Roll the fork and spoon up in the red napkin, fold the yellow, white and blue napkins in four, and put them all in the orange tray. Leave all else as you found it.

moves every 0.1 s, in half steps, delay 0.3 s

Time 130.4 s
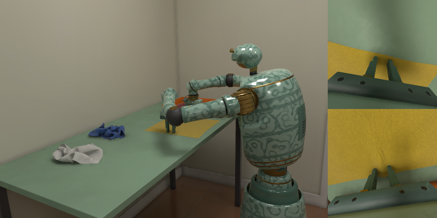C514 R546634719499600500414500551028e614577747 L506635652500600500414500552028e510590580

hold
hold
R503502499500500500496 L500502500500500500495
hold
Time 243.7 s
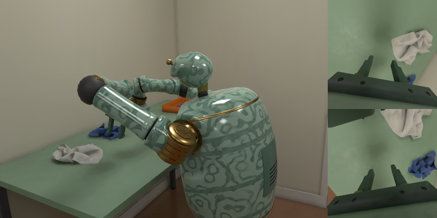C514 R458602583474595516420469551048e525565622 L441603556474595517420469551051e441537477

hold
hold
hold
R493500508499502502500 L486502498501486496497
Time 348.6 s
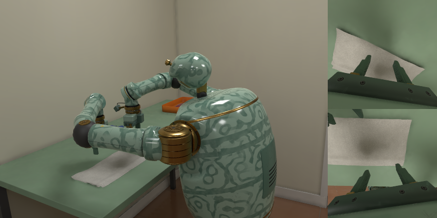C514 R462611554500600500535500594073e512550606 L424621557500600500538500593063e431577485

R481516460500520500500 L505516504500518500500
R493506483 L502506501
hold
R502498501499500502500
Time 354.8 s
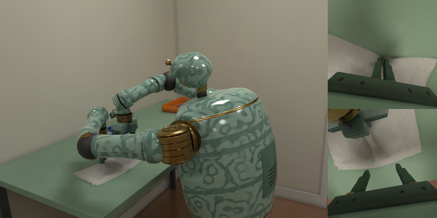C514 R456615543500600500554500584073e505551595 L425635558500600500554500584007e432587486

R487528488 L502484501
R492526491 L502484501
R493524496 L502486501
R496524499 L500486500
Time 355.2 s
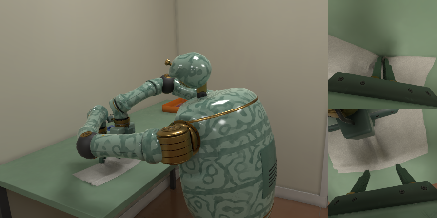C514 R452621541500600500554500584073e502555592 L425632558500600500554500584007e432586486

R498520499 L501486498
R498512499
hold
hold
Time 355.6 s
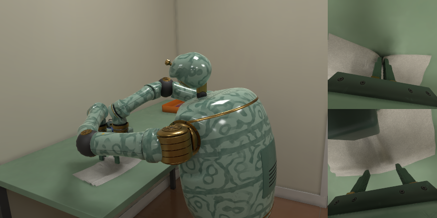C514 R451626540500600500554500584073e500558592 L425630558500600500554500584007e432584486

R503498499
R503500499 L502498501
R499510496
R497522495
R497528495
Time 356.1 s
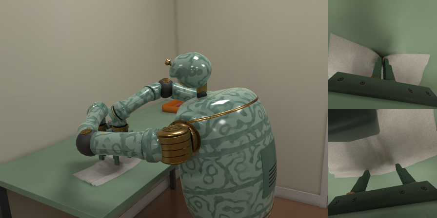C514 R451626540500600500554500584073e500558592 L425630558500600500554500584007e432584486

R501530498
R503524499
R503514499
R500506500
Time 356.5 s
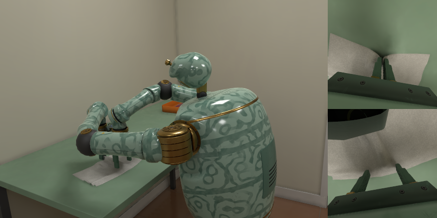C514 R450632539500600500554500584073e499562591 L425630558500600500554500584007e432584487

R500504500
hold
hold
hold
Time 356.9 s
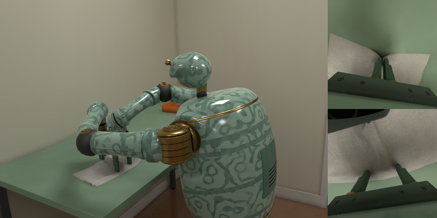C514 R450634539500600500554500584073e499563591 L425630558500600500554500584007e432584487

R502502501500500500492
hold
hold
hold
R500502500501500498493
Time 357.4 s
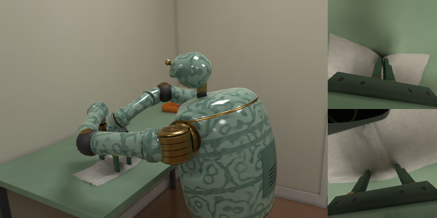C514 R450634539499600499553501584065e499563591 L425630558500600500554500584007e432584487

hold
hold
R502502501
R502502501502500501492
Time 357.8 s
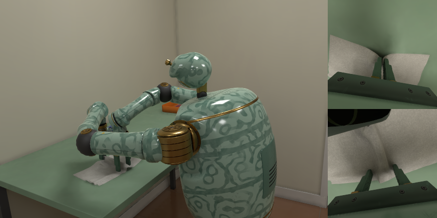C514 R450634539500600499553501585058e499563591 L425630558500600500554500584007e432584487

hold
hold
hold
R502502501500500500493
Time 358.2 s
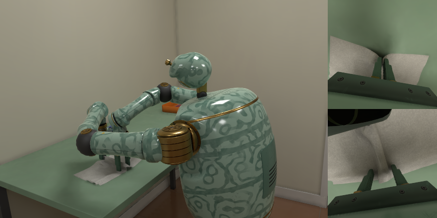C514 R450634539500600500553501585050e499563591 L425630558500600500554500584007e432584487

hold
hold
hold
R501502498501502498492
hold
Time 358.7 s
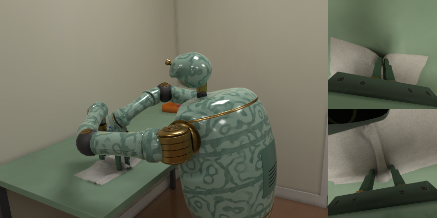C514 R450634539499600499553501585043e499563592 L425630558500600500554500584007e432584487

R502502501502500501500
hold
R502502501500500500493
hold
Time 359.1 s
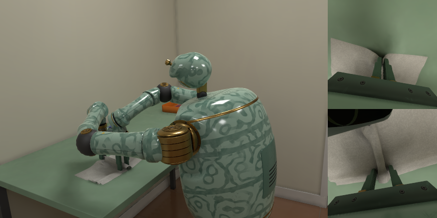C514 R450634539500600500554500584035e499563591 L425630558500600500554500584007e432584487

hold
hold
R502502501500500500492
hold
hold
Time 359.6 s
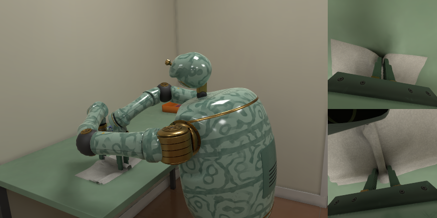C514 R450634539500600499554501584029e499563591 L425630558500600500554500584007e432584487

hold
R500502500503500499493
hold
hold
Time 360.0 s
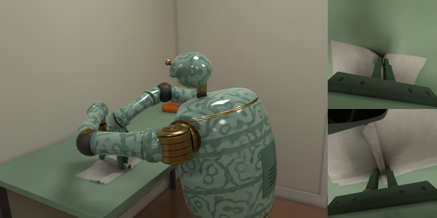C514 R450634539499600499553501584021e499563592 L425630558500600500554500584007e432584487

hold
R502504501500500500494
hold
hold
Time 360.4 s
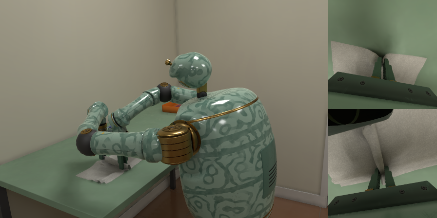C514 R450634539500600500553500585014e499563591 L425630558500600500554500584007e432584487

hold
R503502499500500500495
hold
hold
hold
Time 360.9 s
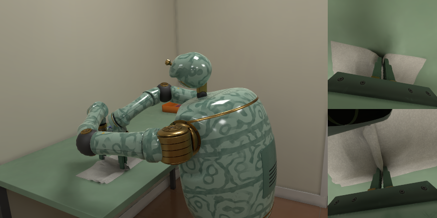C514 R450634539500600500553500585003e499563591 L425630558500600500554500584007e432584487

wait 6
R502488501 L501488498
R502472501 L501478498
R502462501 L501472498
R502460501 L503472499
R502460501 L501472498
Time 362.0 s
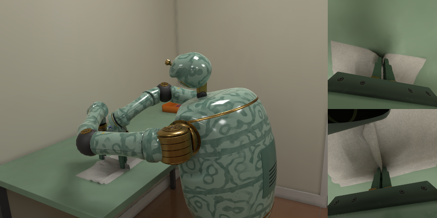C514 R450632540500600500553500585003e499562591 L425628558500600500554500584007e432582486

R502462501 L501476498
R502476501 L501484498
hold
hold
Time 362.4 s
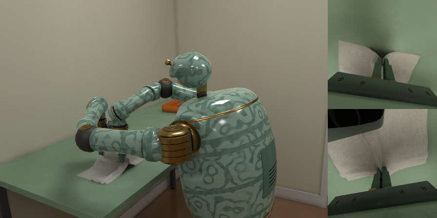C514 R451624540500600500553500585003e501557591 L425623558500600500554500584007e432579486

hold
hold
R503470499 L504472499
R504440499 L508444500
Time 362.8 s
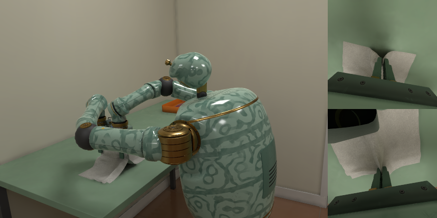C514 R451623540500600500553500585003e501556591 L425621558500600500554500584007e432578486

R508424500 L510430501
R512428502 L512434502
R515432505 L515436505
R519432506 L521432507
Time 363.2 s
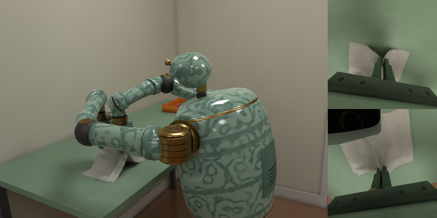C514 R452613540500600500553500585003e503550591 L426612558500600500554500584007e432572487

R526434510 L526432510
R531434514 L529432513
R532436518 L534436519
R533440521 L535440522
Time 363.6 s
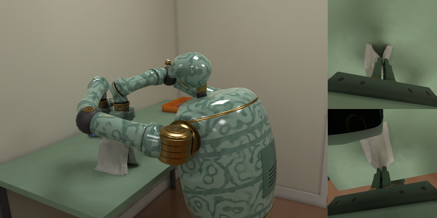C514 R455599541500600500553500585003e508541592 L430599559500600500554500584007e435562489

R537444522 L537444522
R538448525 L536446524
R541452530e538478525 L541450530
R541458530e529500534 L540456532
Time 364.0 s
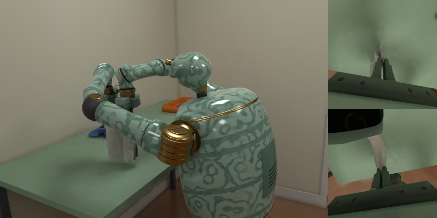C514 R463585546500600500553500585003e515534595 L438585564500600500554500584007e441553494

R528472519e514510528 L527472521
hold
hold
R499502497
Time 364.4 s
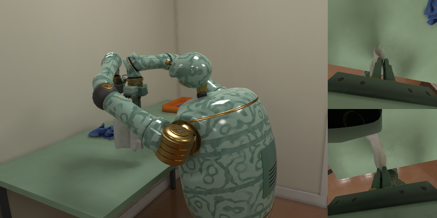C514 R470578551499600500553501585003e522532601 L445578569500600499554501584007e448546501

hold
hold
hold
R502500501 L502498501
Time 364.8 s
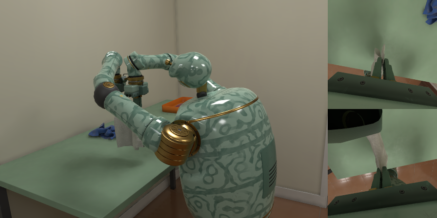C514 R470578551500600500553500585003e521532601 L445578569500600500554500584007e448546501

hold
hold
hold
R501498498
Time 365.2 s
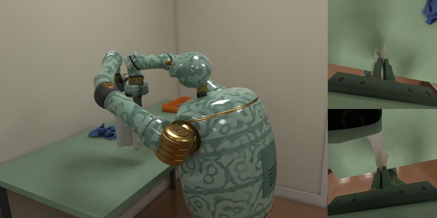C514 R470578552500600500553500585003e522532602 L445578569500600500554500584007e449546501

hold
L503500499
hold
hold
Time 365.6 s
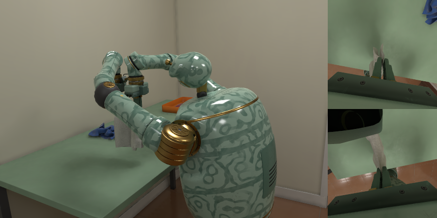C514 R470578552500600500553500585003e522532601 L445577569500600500554500584007e449546501

hold
hold
hold
hold
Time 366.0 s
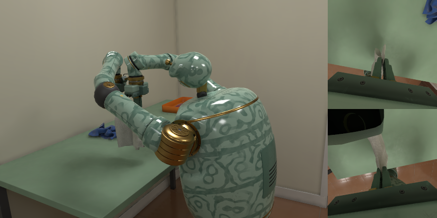C514 R470578552500600500553500585003e522532601 L445578569500600500554500584007e448546501

hold
hold
hold
hold
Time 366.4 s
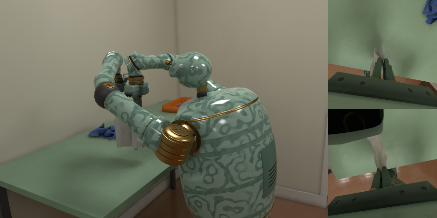C514 R470578552500600500553500585003e522532601 L445578569500600500554500584007e448546501

hold
hold
hold
hold
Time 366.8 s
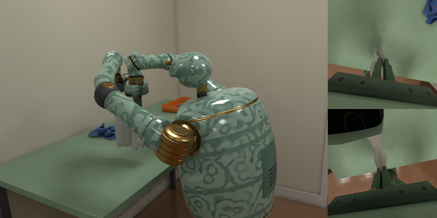C514 R470578552500600500553500585003e522532601 L445578569500600500554500584007e448546501

hold
hold
L497498501503500505500
R503498497 L495498503506500508500
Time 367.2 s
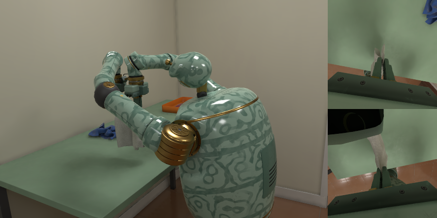C514 R470578552500600500553500585003e522532601 L445578569500600500554500584007e448546501

R505498497 L495498503507500511500
R505500497 L495498503508500509500
L497498501505500506500
L500500500
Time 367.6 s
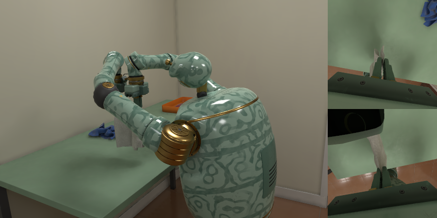C514 R470578551500600500553500585003e522532601 L444578570495600503554500584007e447547500

hold
hold
hold
hold
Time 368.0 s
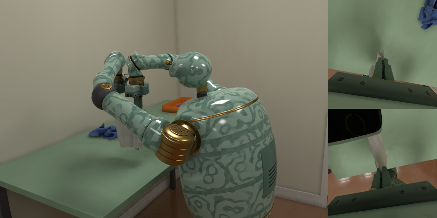C514 R471578551500600500553500585003e522532602 L444578570493600505554500584004e446547499

R501498496
L501500498
hold
hold
